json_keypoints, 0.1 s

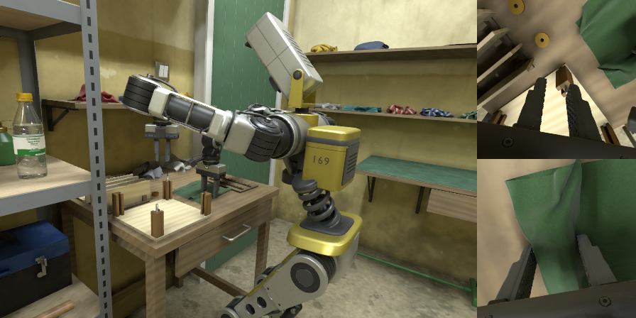R 365 42 816, 0 0 -100, 100 2 0, 47. L 477 178 957, 0 0 -100, -76 -65 0, 24. Base. Camera -298 791 1182, 57 -79 -22, -80 -59 6
{"right": {"points": [364.6, 41.2, 936.2, 331.2, 40.9, 816.2, 397.9, 42.3, 816.2]}, "left": {"points": [477.7, 177.6, 1077.1, 460.6, 163.7, 957.1, 494.0, 192.2, 957.1]}, "base": [0.0, 0.0, 0.000]}

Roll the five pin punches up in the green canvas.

{"right": {"points": [364.7, 41.2, 936.2, 323.6, 40.8, 816.3, 405.4, 42.4, 816.2]}, "left": {"points": [477.5, 177.5, 1077.1, 460.4, 163.6, 957.1, 493.9, 192.1, 957.1]}}
